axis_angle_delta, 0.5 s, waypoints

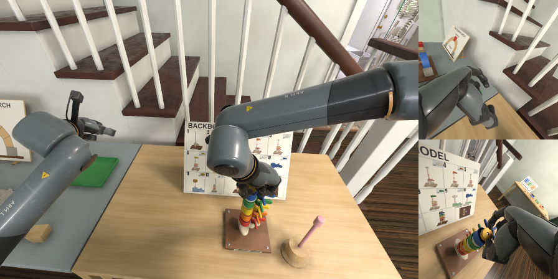R 432 -103 1002, -1 1 -100, 42 -91 -2, 7, tips 15 30 107, 26 64 108, 6 44 71, -13 41 63. L 583 353 1084, 66 -39 -64, -42 -90 11, 26, tips 17 -17 108, 27 -76 110, 6 -44 75, -13 -41 66. Base. Head 3 39. Camera 136 4 1422, 77 4 -63, 5 -100 0

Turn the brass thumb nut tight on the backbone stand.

right position: 0.0 0.2 0.0; rotation: -0.01 0.00 -1.00 21.1; gripper: 0.0; thumb: 0.5 1.4 -0.5; index: -0.1 -1.4 -0.7; middle: 0.0 0.0 -0.6; ring: 0.0 0.1 -0.6
left position: 0.0 0.1 0.0; rotation: -0.83 -0.08 -0.56 0.1; gripper: 2.7; thumb: 0.0 0.0 0.0; index: 0.0 0.0 0.0; middle: 0.0 0.0 0.0; ring: 0.0 0.0 0.0
base: 0.0 0.0 0.0
